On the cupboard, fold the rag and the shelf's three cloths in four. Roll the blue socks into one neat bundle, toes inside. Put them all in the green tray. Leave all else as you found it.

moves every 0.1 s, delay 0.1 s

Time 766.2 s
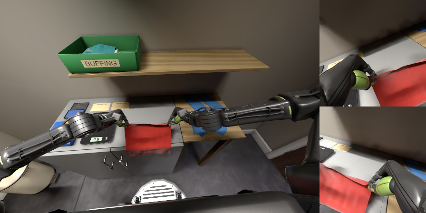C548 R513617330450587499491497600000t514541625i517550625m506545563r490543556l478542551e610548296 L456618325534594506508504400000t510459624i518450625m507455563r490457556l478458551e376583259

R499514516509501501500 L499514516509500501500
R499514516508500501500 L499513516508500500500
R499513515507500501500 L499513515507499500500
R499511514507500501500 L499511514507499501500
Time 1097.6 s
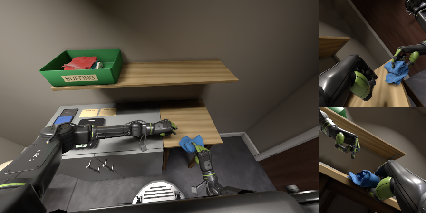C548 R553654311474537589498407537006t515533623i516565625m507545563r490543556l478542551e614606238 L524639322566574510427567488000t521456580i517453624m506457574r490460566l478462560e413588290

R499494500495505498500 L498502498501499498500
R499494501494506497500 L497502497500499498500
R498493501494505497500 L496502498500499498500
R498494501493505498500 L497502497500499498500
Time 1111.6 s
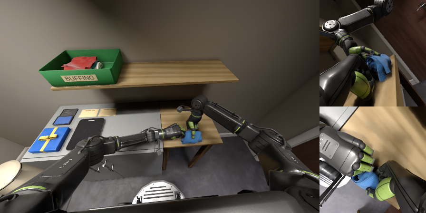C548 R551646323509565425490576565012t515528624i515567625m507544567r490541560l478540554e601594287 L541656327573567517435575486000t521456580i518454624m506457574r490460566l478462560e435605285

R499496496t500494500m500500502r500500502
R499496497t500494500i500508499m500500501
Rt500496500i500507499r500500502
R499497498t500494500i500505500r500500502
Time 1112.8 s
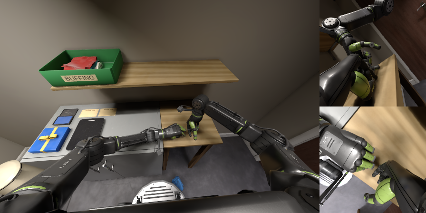C548 R552644321509565425490576565033t515513624i515580626m507543574r490540566l479539559e602594286 L541656327573567517435575486000t521456580i518453624m506457574r490460566l478462560e435605285

hold
hold
hold
hold
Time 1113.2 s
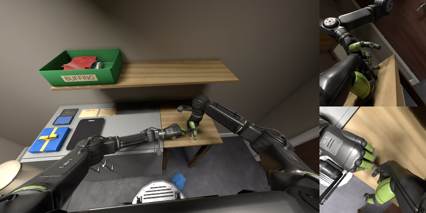C548 R552644322509565425490576565033t515513624i515580626m507543574r490540566l479539559e602594286 L541656327573567517435575486000t521456580i518453624m506457574r490460566l478462560e435605285

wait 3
R500495499501500501500t500499500i500501500e504495500 L497495498
R501492498503501501500t500497500i500502500 L495491498
R502490498505502502500 L492487497
R503488498507502503500t500497500i500503500 L490484496
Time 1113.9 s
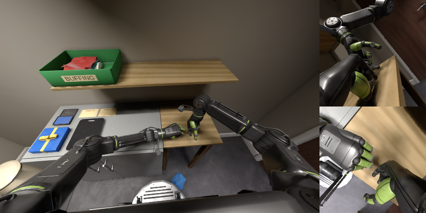C548 R552643321507568427490573567036t514512624i515582626m507543574r490540566l479539559e604592286 L539654327573567517435575486000t521456580i518453624m506457574r490460566l478462560e433604285

R504488497508502503500 L488484496
R504490497509502503500t501497500i501503500 L486484495
R505494497509501504500 L484485494500499500500
R506497496510501503500t500497500i500503500 L482487494499498501500
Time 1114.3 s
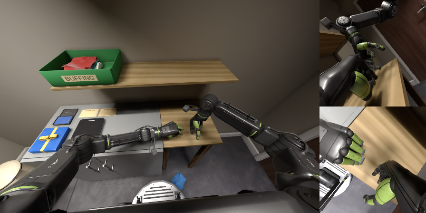C548 R553639321502576435488565575039t515509624i515584626m507543574r490540566l479539559e610590281 L535648326573567517435575486000t521456580i518453624m506457574r490460566l478462560e425602285

R507498494511502503500 L479488492499497502500
R508498492513502503500t500497500i500503500 L476487490499495502500
R509498490514502503500 L473487488499494503500
R510497489514502504500t500497500i500503500 L471487488498493504500
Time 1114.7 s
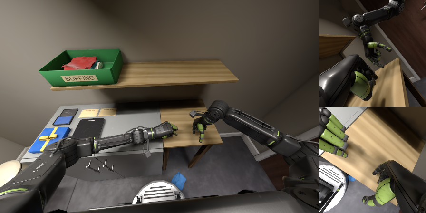C548 R557639319497587451487548587045t515506624i515588626m507543574r490540566l479539559e618587272 L524642322569569521433572480000t521456580i518453624m506457574r490460566l478462560e413600280

R511498488513502504500 L470489488498492504500
R511498487513502503500t500496500i500503500 L470490488498492504500
R511498486513502503500t500497500 L469491487498492504500
R511498486512502502500t500497500i500503500 L469492488498492504500
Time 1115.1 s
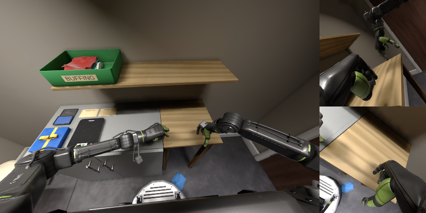C548 R562639315491595471488528595050t515502625i515592626m507543574r490540566l479539559e628578259 L511637317561575526432566470000t521456580i518453624m506457574r490460566l478462560e400599270

R511499486510503502500t500498500 L471494489498492504500
R511499486508503502500t500497500i500503500 L473496490499492503500
R511500485506503501500t500498500 L474499490499493503500
R511503483505503500500t500498500i500502500 L474500491498493503500
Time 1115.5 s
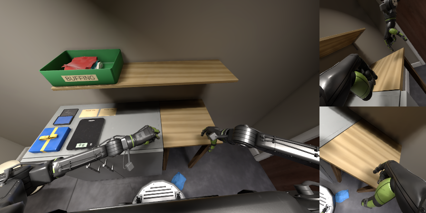C548 R567639311488598484491515599054t515499625i515595626m507543574r490540566l479539559e634564251 L500635314554578531432562461000t521456580i518453624m506457574r490460566l478462560e391599257

R512507480505504499500 L474501491498492502500
R513509477505504499500t500498500i500501500 L473502490498492502500
R513512475504504499500t500499500 L473503490498492503500
R513514475503505499500t500498500i500502500 L473504490498492503500
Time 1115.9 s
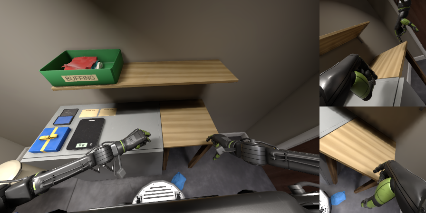C548 R573643302488599494497506600058t515496624i515597626m507543574r490540566l479539559e636553248 L486636309546582534435557450000t521456580i518453624m506457574r490460566l478462560e386598245

R513515476503505498500t500499500 L474504491498492502500
R513516477503505498500t500498500 L475504492498492502500
R512517478502505498500t500499500 L476504492498492502500
R511518480501505498500 L478504493498493502500
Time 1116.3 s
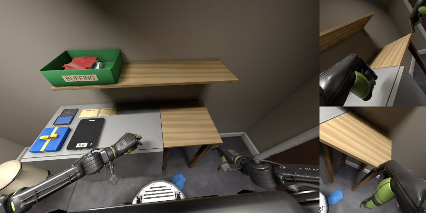C548 R580650292490600499505501600061t515494624i515599626m507543574r490540566l479539559e636550248 L475638306538585537439553441000t521456580i518453624m506457574r490460566l478462560e382596232

R509520482501505498500 L480504494499494502500
R508523483500505498500 L483503495499495501500
R508526483499505498500 L487502497499496501500
R509529483499505497500 L490501498499497501500
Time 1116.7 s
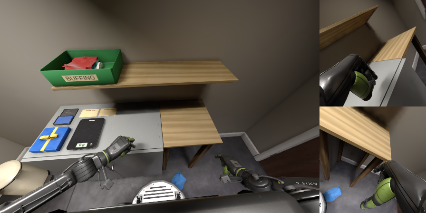C548 R583658285492600501512500599062t515494624i515599626m507543574r490540566l479539559e636556246 L467640303534586538443551436000t521456580i518453624m506457574r490460566l478462560e381593223

R508531484500505497500 L493501499500498500500
R507533484500504497500 L495500499500498500500
R507532485499504497500 L496500500
R507530486499504498500 L496500500
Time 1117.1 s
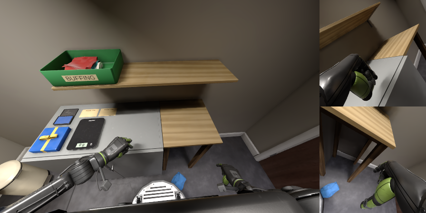C548 R588674277497600501520500598062t515494624i515599626m507543574r490540566l479539559e634568242 L464640303532587539445550433000t521456580i518453624m506457574r490460566l478462560e381592220

R505527489499504498500 L496500500
R504523491499503498500 L497500500500499500500
R503516493500502498500 L498499500
R502509495500502499500 L499499500
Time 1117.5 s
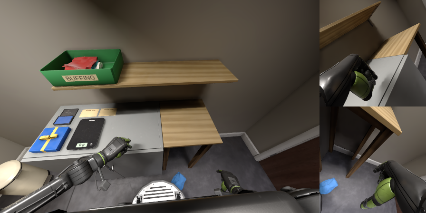C548 R590686272500600500525500597062t515494624i515599626m507543574r490540566l479539559e632578239 L462640303531587539446550432000t521456580i518453624m506457574r490460566l478462560e381592219

R500504498
hold
hold
hold
hold
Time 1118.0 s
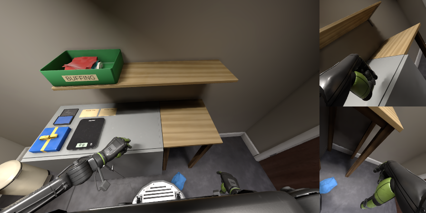C548 R591688271500600500526500597062t515494624i515599626m507543574r490540566l479539559e631580238 L462640303531587539446550432000t521456580i518453624m506457574r490460566l478462560e381592219

R500499501
R501499502 L500500501
L500500502
hold
hold
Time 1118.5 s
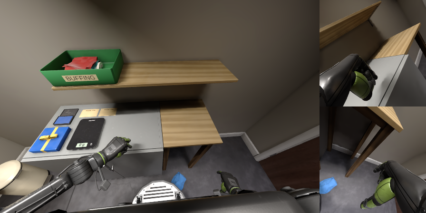C548 R591688272500600500526500597062t515494624i515599626m507543574r490540566l479539559e631580238 L462640303531587539446550433000t521456580i518453624m506457574r490460566l478462560e381592219

hold
B499501503
B497505512
B493510525
B489515538
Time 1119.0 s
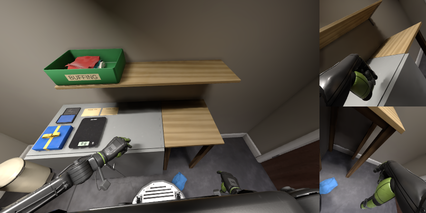C548 R590688272500600500526500597062t515494624i515599626m507543574r490540566l479539559e630580237 L462640303531587539446550432000t521456580i518453624m506457574r490460566l478462560e380592219

B485519550
B483523559
R499499499 B480526567
B479527571
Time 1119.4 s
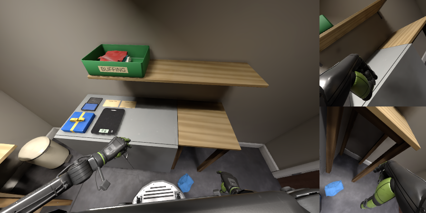C548 R587693274500600500524500597062t515494624i515599626m507543574r490540566l479539559e630585238 L458646302530587540447550431000t521456580i518453624m506457574r490460566l478462560e379597220

B478527573
B478528573
B479527570
B481525566
